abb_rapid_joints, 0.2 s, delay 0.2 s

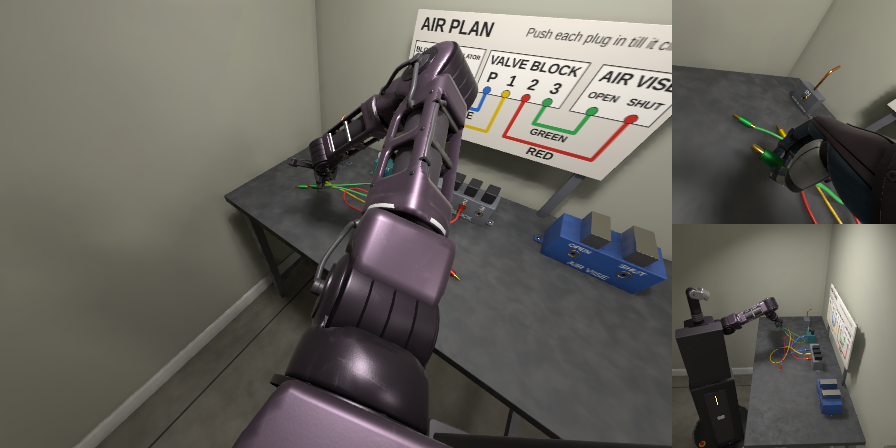R joints 15 114 -57 104 -126 42 -64, 308 -599 83, 15 3 -99, 17 -99 0, 9, tips 13 27 104, 20 51 105, 5 48 105, -8 34 48, -18 34 43. Torso joints 663. Base. Head -71 48. Camera 75 -78 532, 22 -63 -74, -95 -32 0
MoveAbsJ [15.4,113.7,-56.6,104.3,-126.1,41.6,-64.5], vmax, fine, tool0;
g_MoveTo 8.9;
Set_thumb [12.8,27.5,104.0];
Set_index [20.3,50.5,104.9];
Set_middle [4.9,47.6,104.8];
Set_ring [-8.1,34.1,48.0];
Set_little [-18.2,34.2,43.1];
Set_torso [662.7];
Set_base [0.0,0.0,0.0];
Set_head [-71.1,47.8];

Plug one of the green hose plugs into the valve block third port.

MoveAbsJ [18.3,119.0,-64.5,113.0,-125.4,49.1,-46.6], vmax, fine, tool0;
g_MoveTo 0.0;
Set_thumb [14.7,44.4,98.1];
Set_index [18.3,42.4,101.9];
Set_middle [4.9,40.2,100.7];
Set_ring [-8.1,35.0,47.1];
Set_little [-18.1,34.6,43.0];
Set_base [-0.1,-0.1,0.0];
